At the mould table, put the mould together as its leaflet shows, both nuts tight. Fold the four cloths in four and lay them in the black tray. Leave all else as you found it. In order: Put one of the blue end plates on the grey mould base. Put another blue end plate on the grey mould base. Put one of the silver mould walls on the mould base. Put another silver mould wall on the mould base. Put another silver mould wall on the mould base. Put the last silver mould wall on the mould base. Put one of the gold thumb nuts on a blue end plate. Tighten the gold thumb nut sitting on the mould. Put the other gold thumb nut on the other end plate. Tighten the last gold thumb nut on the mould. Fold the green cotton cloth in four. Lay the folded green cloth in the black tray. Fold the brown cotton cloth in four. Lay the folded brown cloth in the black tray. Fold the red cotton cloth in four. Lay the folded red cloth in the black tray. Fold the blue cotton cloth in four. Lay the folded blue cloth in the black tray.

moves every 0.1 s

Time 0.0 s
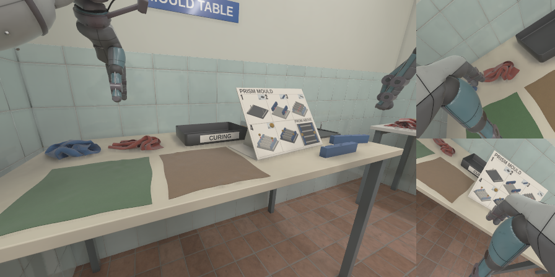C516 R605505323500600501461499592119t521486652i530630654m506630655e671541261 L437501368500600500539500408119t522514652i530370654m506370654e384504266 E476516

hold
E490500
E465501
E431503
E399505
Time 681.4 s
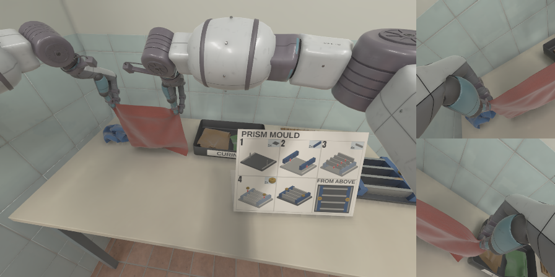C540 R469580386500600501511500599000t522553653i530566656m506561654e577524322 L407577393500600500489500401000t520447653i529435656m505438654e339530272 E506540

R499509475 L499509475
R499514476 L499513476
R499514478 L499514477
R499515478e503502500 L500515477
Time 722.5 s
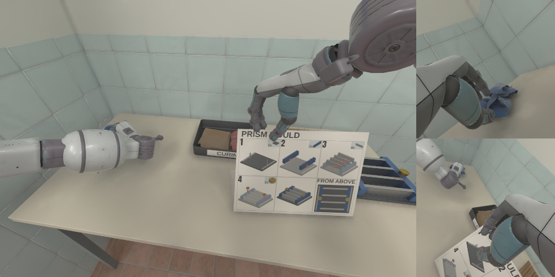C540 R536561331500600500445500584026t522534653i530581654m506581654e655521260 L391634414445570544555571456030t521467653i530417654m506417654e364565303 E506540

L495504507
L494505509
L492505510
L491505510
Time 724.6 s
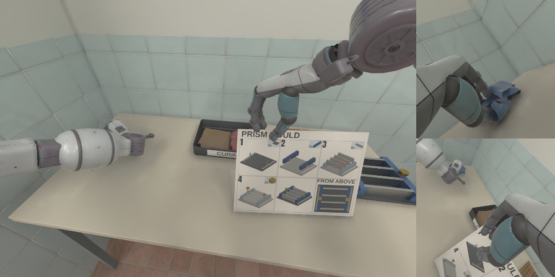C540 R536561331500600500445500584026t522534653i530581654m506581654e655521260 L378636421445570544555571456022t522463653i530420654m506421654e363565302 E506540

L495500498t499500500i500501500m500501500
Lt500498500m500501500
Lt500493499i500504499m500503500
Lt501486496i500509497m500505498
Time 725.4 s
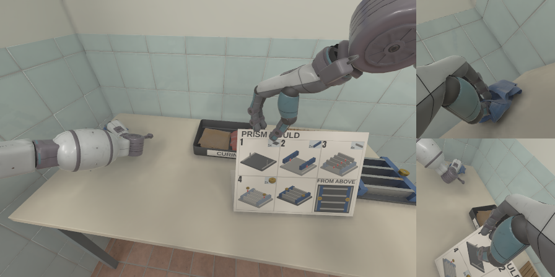C540 R536561331500600500445500584026t522534653i530581654m506581654e655521260 L377636421445570544555571456005t522452651i530428653m506426653e363565301 E506540

Lt499510503i500495502m500497502
Lt499509502i500495501m500496501
hold
hold
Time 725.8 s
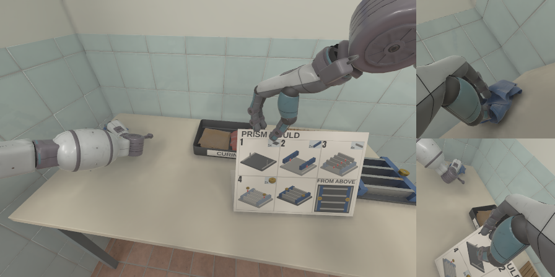C540 R536561331500600500445500584026t522534653i530581654m506581654e655521260 L377636421445570544555571456019t521462653i530422655m506422655e363565301 E506540

hold
L499502501
L498504501
L498505501
L499505501
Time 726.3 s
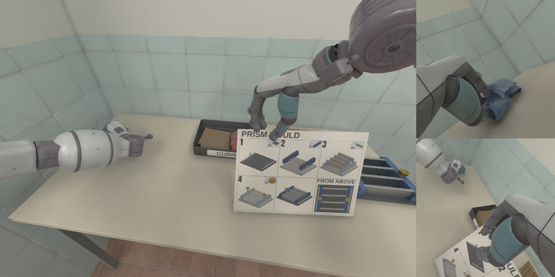C540 R536561331500600500445500584026t522534653i530581654m506581654e655521260 L377638421445570544555571456019t521462653i530422655m506422655e363566301 E506540

hold
hold
hold
L498500499
L497499497
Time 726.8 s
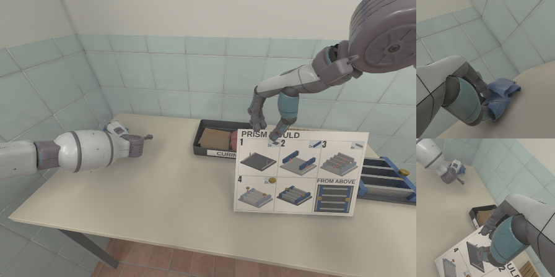C540 R536561331500600500445500584026t522534653i530581654m506581654e655521260 L376638421445570544555571456018t521460653i530422655m506422655e363566301 E506540

L496498496t500502500
L497498497t500502500
L498498498
hold
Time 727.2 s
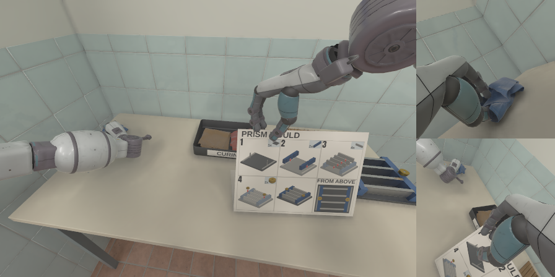C540 R536561331500600500445500584026t522534653i530581654m506581654e655521260 L375638420445570544555571456020t521462653i530422655m506422655e361566300 E506540

Lt500499500
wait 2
L499500501t500497500i500503500m500504500
L498499502t500495500i500505500m500505500e501496502
L498498502m500505500
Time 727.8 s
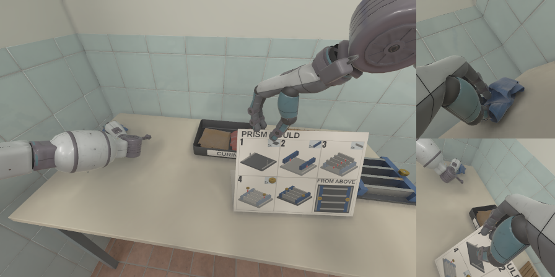C540 R536561331500600500445500584026t522534653i530581654m506581654e655521260 L375637421445570545555571456012t521459653i530426655m506426655e362565300 E506540

L498498502t500496500i500505500m500506500
L498500501t500496500i500505500m500505500
Lt500496500i500505500m500506500
L499499500t500496500i500506500m500506500
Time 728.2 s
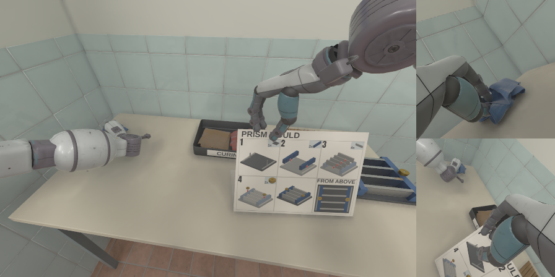C540 R536561331500600500445500584026t522534653i530581654m506581654e655521260 L374637421445570544555571456002t521454653i530431655m506432655e362565301 E506540

Lt500496500i500506500m500506500
Lt500495500i500506500m500506500
Lt500495500i500506499
Lt500493499
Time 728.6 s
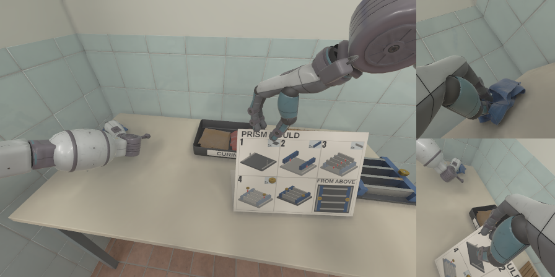C540 R536561331500600500445500584026t522534653i530581654m506581654e655521260 L374637421445570544555571456000t521453654i530435656m506438655e361564300 E506540

Lt501492497i499508497m500503498
Lt502481493i499515494m501507496
Lt503472489i498521492m501510495
Lt503469488i498522491m501510495
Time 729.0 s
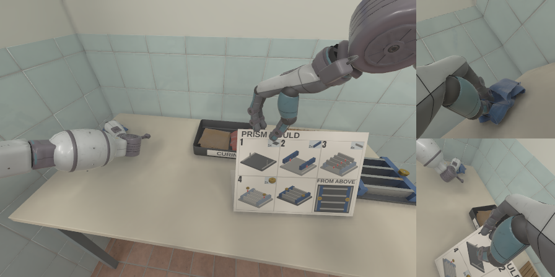C540 R536561331500600500445500584026t522534653i530581654m506581654e655521260 L374637421445570544555571456000t522451654i535439655m506440654e361564300 E506540

Li496520491
Li492517492
Li495518492
hold
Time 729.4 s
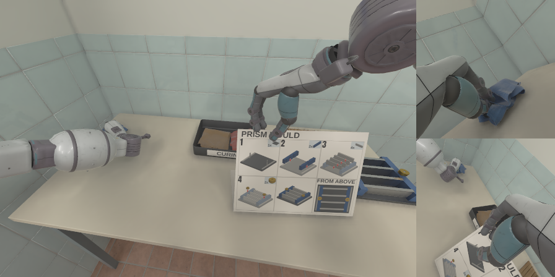C540 R536561331500600500445500584026t522534653i530581654m506581654e655521260 L374637421445570544555571456000t521451654i534439655m506439655e361564301 E506540

hold
hold
hold
hold
L501496500499500499500
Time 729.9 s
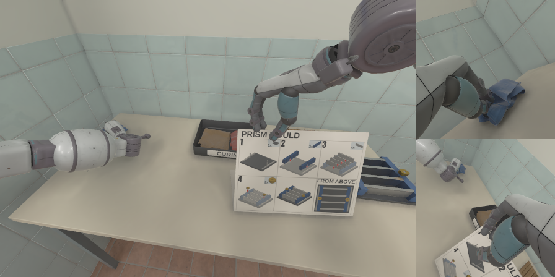C540 R536561331500600500445500584026t522534653i530581654m506581654e655521260 L374637421445570545555571456000t520451654i533439655m506439655e361564300 E506540

L503491499499501498500
L504486498498501498500
L504484497498502497500
L505481497497502497500
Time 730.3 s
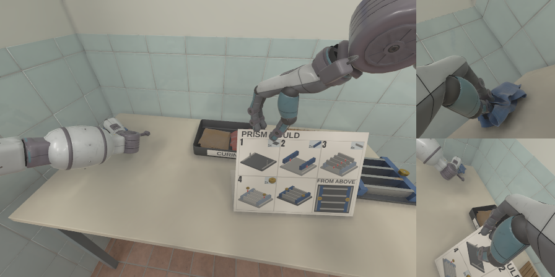C540 R536561331500600500445500584026t522534653i530581654m506581654e655521260 L376632420447573544556568453000t520451654i533439655m506439655e359562299 E506540

L505480496497502497500
L506482496497502497500e492487494
L505483497498502497500e492487494
L505485498498502497500
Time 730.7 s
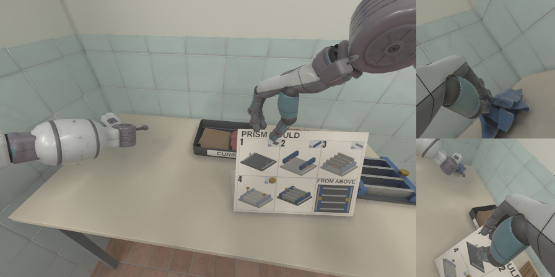C540 R536561331500600500445500584026t522534653i530581654m506581654e655521260 L378625419452576543557564449000t520451654i533439655m506439655e356557296 E506540

L504488498498502498500
L502490498498501498500
L502492498
hold
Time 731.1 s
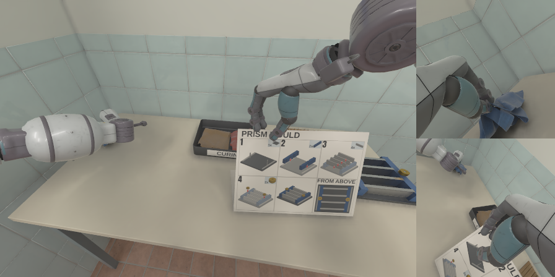C540 R536561331500600500445500584026t522534653i530581654m506581654e655520260 L379620418455579542558562447000t520451654i533439655m506439655e354555294 E506540

hold
hold
hold
hold
L501498500
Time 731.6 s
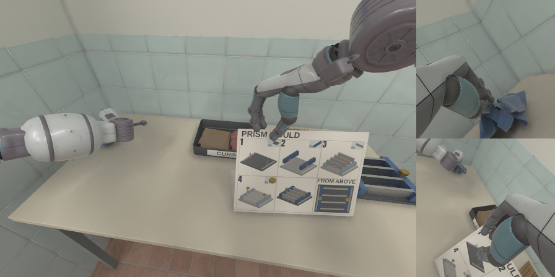C540 R536561331500600500445500584026t522534653i530581654m506581654e655520260 L380620417454579542558562447000t520451654i533439655m506439655e354555294 E506540

L503492498499502499500
L506484496497503497500
L509474493496504496500
L512468492495505495500e489482488
